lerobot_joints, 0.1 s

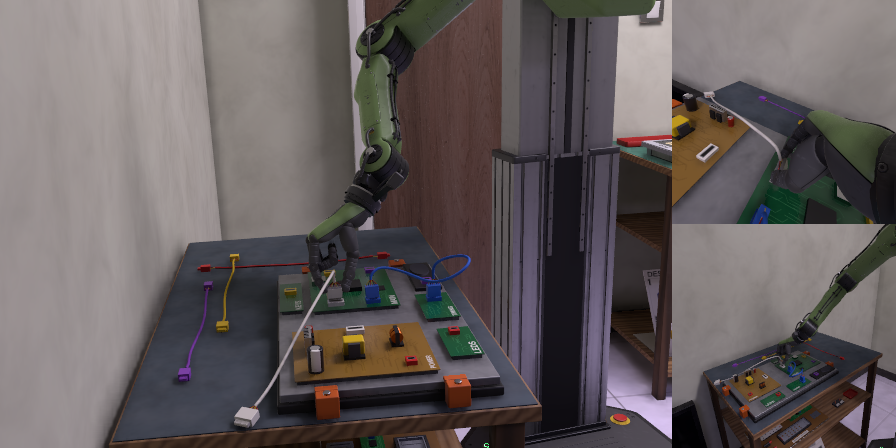R joints -29 50 77 -43 128, 265 -618 849, 33 -5 -94, -8 -100 3, 9, tips 17 30 125, 17 64 125, 7 45 63, -10 43 56. Torso joints 870. Base. Camera 1372 -864 1271, -94 22 -27, 24 97 -5
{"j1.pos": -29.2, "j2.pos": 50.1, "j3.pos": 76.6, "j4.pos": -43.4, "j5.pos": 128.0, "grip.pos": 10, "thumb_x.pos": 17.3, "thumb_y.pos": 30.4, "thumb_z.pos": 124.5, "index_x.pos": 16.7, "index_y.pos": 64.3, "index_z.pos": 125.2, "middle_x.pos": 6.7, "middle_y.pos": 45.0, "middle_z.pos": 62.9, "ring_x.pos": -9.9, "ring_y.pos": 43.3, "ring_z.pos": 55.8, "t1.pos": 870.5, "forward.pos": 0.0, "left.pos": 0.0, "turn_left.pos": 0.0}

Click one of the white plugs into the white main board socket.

{"j1.pos": -28.6, "j2.pos": 49.4, "j3.pos": 76.9, "j4.pos": -45.6, "j5.pos": 128.3, "grip.pos": 0, "thumb_x.pos": 17.8, "thumb_y.pos": 51.8, "thumb_z.pos": 117.4, "index_x.pos": 19.1, "index_y.pos": 42.5, "index_z.pos": 117.2, "middle_x.pos": 6.7, "middle_y.pos": 45.1, "middle_z.pos": 62.9, "ring_x.pos": -9.9, "ring_y.pos": 43.4, "ring_z.pos": 55.8, "t1.pos": 870.3, "forward.pos": 0.0, "left.pos": 0.0, "turn_left.pos": 0.0}
